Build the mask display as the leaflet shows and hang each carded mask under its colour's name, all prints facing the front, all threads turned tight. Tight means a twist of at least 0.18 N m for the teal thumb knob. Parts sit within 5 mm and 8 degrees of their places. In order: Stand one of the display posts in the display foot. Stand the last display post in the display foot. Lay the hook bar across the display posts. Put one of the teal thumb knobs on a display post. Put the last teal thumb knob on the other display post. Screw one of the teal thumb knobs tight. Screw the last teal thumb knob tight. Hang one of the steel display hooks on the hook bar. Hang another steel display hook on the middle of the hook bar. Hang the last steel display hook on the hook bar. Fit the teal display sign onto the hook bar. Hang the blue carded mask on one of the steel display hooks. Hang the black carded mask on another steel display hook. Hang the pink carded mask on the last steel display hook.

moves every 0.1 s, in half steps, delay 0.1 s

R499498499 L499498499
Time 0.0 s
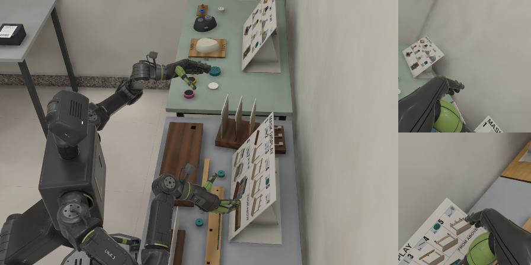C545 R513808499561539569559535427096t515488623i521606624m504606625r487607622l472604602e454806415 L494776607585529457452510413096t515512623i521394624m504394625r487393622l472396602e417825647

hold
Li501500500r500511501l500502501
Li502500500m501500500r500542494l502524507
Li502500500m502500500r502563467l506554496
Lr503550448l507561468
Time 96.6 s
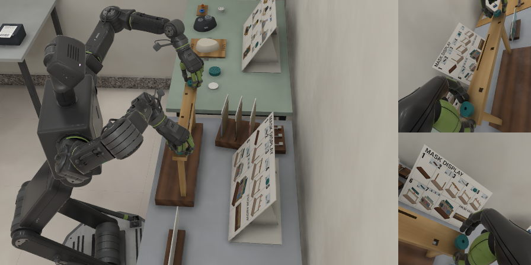C545 R475799537500600500600500498038t515520624i524573625m507574625r490540566l479539560e443723468 L483799628500600500419500559039t515480624i524427625m506426625r490460566l478461559e403757685

R497500497500412500500e481558409 L499498499500414500500e487476496
R500498497500412500500 L499498499500412500500
R498498496500412500500 L497498497500414500500
R499498499501414501500 L499498499500416500500e539482482
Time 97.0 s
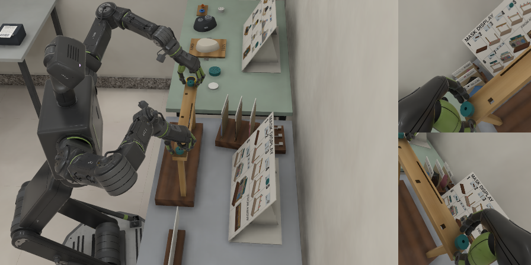C545 R475799537500600499585500553038t515520624i524573625m507574625r490540566l479539560e439737450 L483799628500600500400500506039t515480624i524427625m506426625r490460566l478461559e403751683

R499498499501418501500e500562459 L500498500500418500500
R500498500500418500500e517578470 L500498500500418500500
R499500499500416500500e532588486 L499498499501418501500
R499500499500414500500e541586503 L499498499501416501500
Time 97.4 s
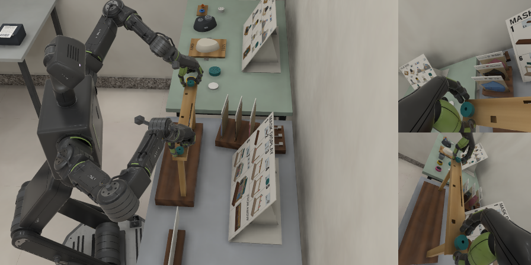C545 R475799537500600499538500593038t515520624i524573625m507574625r490540566l479539560e442753443 L484799628501600500415500448039t515480624i524427625m506426625r490460566l478461559e414745676

R499500499500406500500e550582519 L497498500500408503500
R496500499500394500500t500501500m500499500 L494498500500396503500t500499500i500501500m500501500e569462428
R497500500500386500500t500505500i500497500m500495500 L497500500501388501500t500495500i500505500m500505500
R496498502500384500500 L496498499501386501500i500505500e561470420
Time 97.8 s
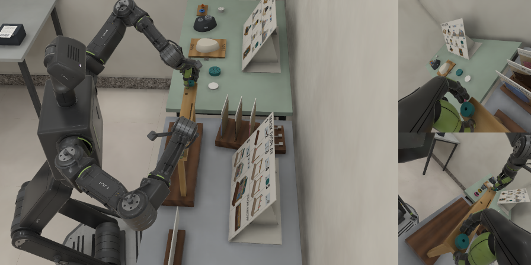C545 R475799537501600500462500593036t516521624i524572625m507572625r490540566l479539560e454765451 L484799628501600500474500404036t515479624i524428625m506428625r490460566l478461559e428737662

R496498502500414500500t499504500i500497500m500495500 L496498499499418501500t500495500i500505500m500505500e537474439
R496496502500460500500t499504500i500497500m500495500 L496496499500462500500t500496500i500505500m500505500
Rt500504500i500497500m500495500 Lt500496500i500505500m500505500
Rt500504500i500497500m500495500 Lt500496500i500506500m500505500
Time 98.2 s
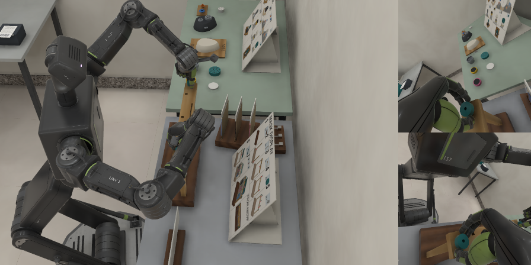C545 R475798537500600501430500571025t515526624i524567625m507566626r490540566l479539560e460766458 L483799628500600501511501401024t515474625i524435626m506434626r490460566l478461559e433734654

Rt500499500i500497501m499500500 L497498500t500501500i500506500m500500499
Ri500497501 Lt500495499i500502499m500502499
R500500500499530501500i500496500 L500500500499530501500t501488497i499503498m500504498r500499498l501500498
R500500500497576500500t500502500i500498500m500499500 L500500500499576501500t501484496i499504498m500506498r500500497
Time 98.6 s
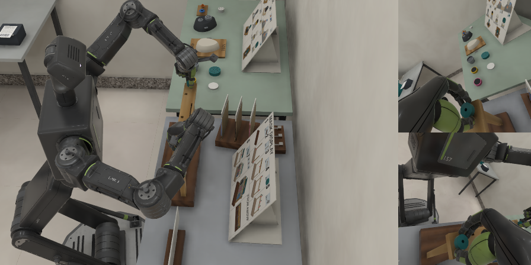C545 R475799537500600500436500577025t515525625i524565626m506566625r490540566l479539560e459766457 L484799628500600500503500400023t515474625i524436625m506435625r490460565l479461559e432734655

R499498499499604499500t501508499i500497499m500497499l500500499 L496498499500602500500t501489497i499504499m500504499r500500497l501500497
R496498499501608499500t501513497i499495498m500494498r500500497l500500498 L494498500500604497500t500488497i499505498m500505498r500500497
R497498500501604499500t501515496i499494498m500492497l501500497e447468454 L497498500500600497500t500487497i499507498m500507498r500500497l501500498
R500498503501596499500r500500497 L500498500500594500500t500486496r500500497l500500498
